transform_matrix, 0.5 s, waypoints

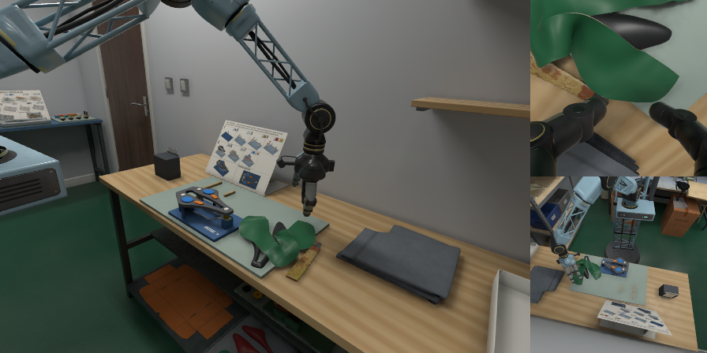R 678 -433 134, 5 4 -100, 86 51 6, 44, tips 0 -25 176, 30 124 158, 0 43 178, -30 125 157. Base. Camera -36 -726 514, 79 50 -36, 55 -84 4
matrix: -0.515 0.856 0.045 0.678 0.857 0.514 0.039 -0.433 0.010 0.059 -0.998 0.134; gripper: 0.044; thumb: 0.000 -0.025 0.176; index: 0.030 0.124 0.158; middle: 0.000 0.043 0.178; ring: -0.030 0.125 0.157
base: 0.000 0.000 0.000

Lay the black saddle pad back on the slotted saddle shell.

matrix: 0.054 0.998 -0.012 0.712 0.998 -0.054 0.008 -0.397 0.008 -0.012 -1.000 0.116; index: 0.030 0.125 0.156; ring: -0.030 0.124 0.158
